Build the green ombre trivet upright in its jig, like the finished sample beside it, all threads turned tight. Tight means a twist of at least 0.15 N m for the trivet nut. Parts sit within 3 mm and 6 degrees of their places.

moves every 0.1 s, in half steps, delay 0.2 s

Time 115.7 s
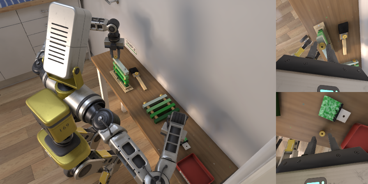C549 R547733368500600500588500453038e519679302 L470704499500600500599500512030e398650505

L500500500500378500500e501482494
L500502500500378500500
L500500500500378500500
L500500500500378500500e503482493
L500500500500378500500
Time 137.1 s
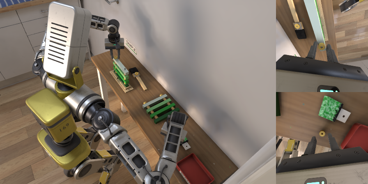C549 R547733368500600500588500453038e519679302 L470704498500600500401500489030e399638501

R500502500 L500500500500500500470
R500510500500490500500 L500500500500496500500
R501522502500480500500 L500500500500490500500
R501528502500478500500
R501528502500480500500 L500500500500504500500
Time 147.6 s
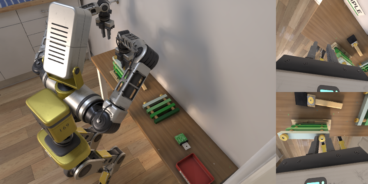C549 R486704473500600500553501415021e510627408 L453695538500600500586500449030e390653506

R500502500500622500500
R500502500500622500500
R500502500499622498500
R500502500499616498500
R500502500500574500500
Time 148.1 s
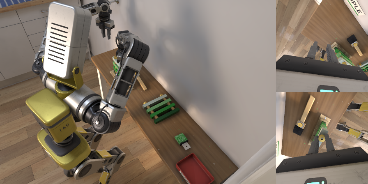C549 R486704473500600500447500415021e499620408 L453695538500600500586500449030e390652506

R500502500500528500510
R500502500500504500509
hold
hold
R500500500500490500500
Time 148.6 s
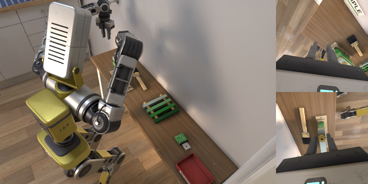C549 R486704473500600500422500437030e496619408 L453695538500600500586500449030e390653506

R500500500500450500500e532514500
R500500500500406500500
R500500500500384500500
R500500500500378500500
R500500500500378500500
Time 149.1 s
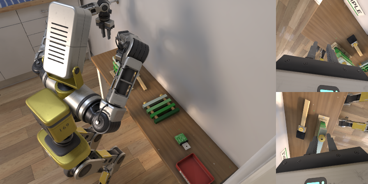C549 R486704473500600500468500405030e504623408 L453695538500600500586500449030e390652506

R500500500498378501500
R500500500500378500500
R500500500500378500500
R500500500500380500500
R500500500500380500500
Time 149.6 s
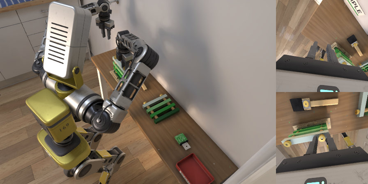C549 R486704473500600500571500430030e513630409 L453695538500600500586500449030e390652506

R500502500500378500500e518524502
R500502500500378500500
R500500500500378500500
R500500500498378501500
R500500500498378501500e513522501
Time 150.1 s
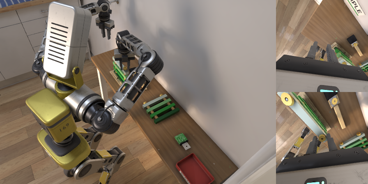C549 R486704473500600500598500521030e517636409 L453695538500600500586500449030e390652506

R501500502500378500500
R500500500500378500500
R500500500500378500500
R500500500500378500500
R500500500500378500500e507518503
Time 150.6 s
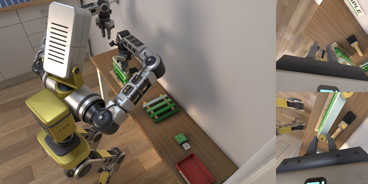C549 R486704473500600500513500599030e521644410 L453695538500600500586500449030e390652506

R500500500498378501500
R500500500498378501500
R500502500500378500500
R500502500500378500500e502512503
R500500500500378500500
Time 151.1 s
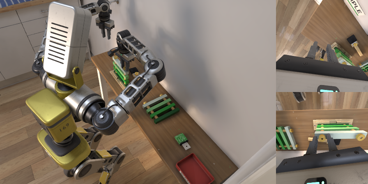C549 R486704473500600500417500556030e523650411 L453695538500600500586500449030e390652506

R500500500500386500500
R500500500500428500500
R500500500500472500500
hold
hold
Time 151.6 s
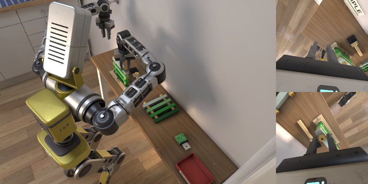C549 R486704473500600500402500482030e523652411 L453695538500600500586500449030e390652506

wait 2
R500500500500502500470
R500500500500512500500
R500500500500552500500
R500500500500596500500
R500500500500618500500e495480496
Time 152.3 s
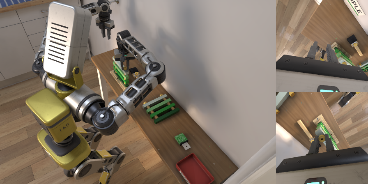C549 R486704473500600500401500490020e523652411 L453695538500600500586500449030e390652506

R500500500500622500500
R500500500500624500500
R500500500500624500500
R500500500500624500500
R500500500500622500500e492476496
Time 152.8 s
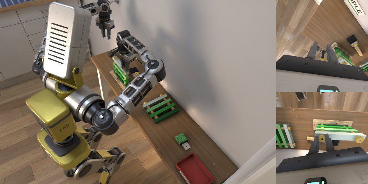C549 R486704473500600500443500582020e522647411 L453695538500600500586500449030e390653506

R500500500500622500500
R500500500500624500500
R500500500499624498500
R500500500499624498500
R500500500500624500500e485470496
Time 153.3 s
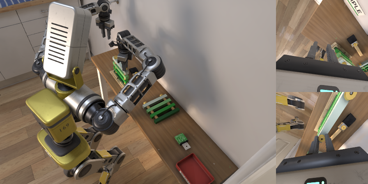C549 R486704473500600500549500587020e520642410 L453695538500600500586500449030e390653506

R500500500502622499500
R500500500499622498500
R500500500499622498500
R500500500500624500500
R500500500502624499500
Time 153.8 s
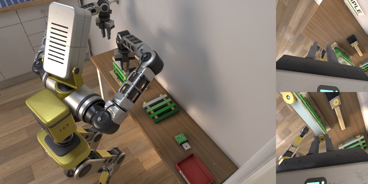C549 R486704473500600500600500494020e516635409 L453695538500600500586500449030e390653506

R500500500499624498500e473468497
R500500500499622498500
R500500500500622500500
R500500500500622500500
R500500500500624500500
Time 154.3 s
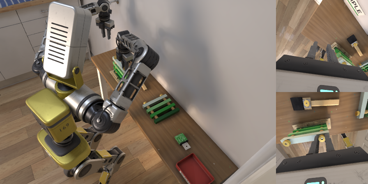C549 R486704473500600500538500407020e509627408 L453695538500600500586500449030e390652506

R500500500499624498500
R500500500499622498500e456472499
R500500500500614500500
R500500500500574500500
R500500500500528500510
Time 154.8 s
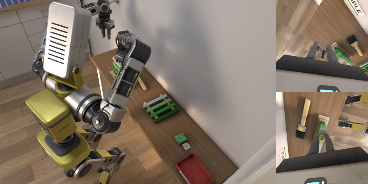C549 R486704473500600500433500426020e500621408 L453695538500600500586500449030e390652506

hold
hold
hold
R500500500500492500500
R500500500500450500500
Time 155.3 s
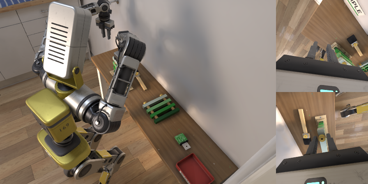C549 R486704473500600500418500442030e499620408 L453695538500600500586500449030e390652506

R500500500500406500500
R500500500500384500500
R500500500500380500500
R500500500500378500500
R500500500500378500500
